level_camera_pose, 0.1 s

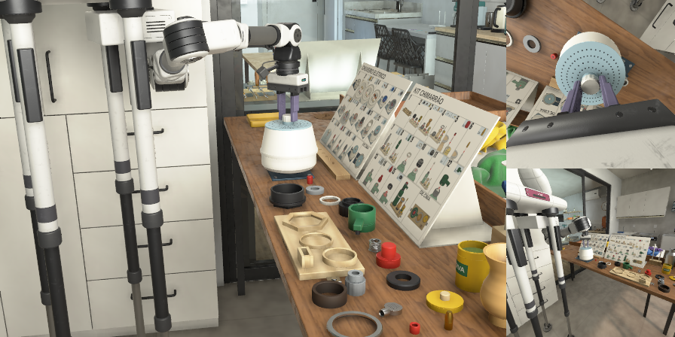R 87 361 1659, 0 100 0, -74 0 68, 32. Base. Camera 527, -1 29 96, 100 3 0
R522590665500600500426500568032 B500500500

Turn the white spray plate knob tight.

R522590665500600500450500587022
